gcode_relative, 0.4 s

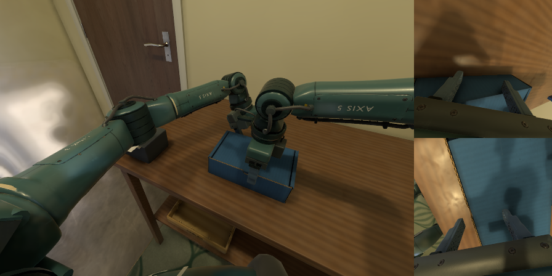R 435 -11 76, 9 -1 -100, 98 -19 9, 73. L 581 0 50, -7 -47 -88, -17 -86 47, 76. Base. Head 18 39. Camera 110 26 421, 74 23 -63, 30 -95 0

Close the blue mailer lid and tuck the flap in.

T1 G91 G1 X-0.2 Y0.0 Z18.6 A0.2 B0.0 C0.0 S72.7
T2 G91 G1 X6.1 Y9.4 Z21.4 A0.1 B-0.3 C-0.2 S75.8
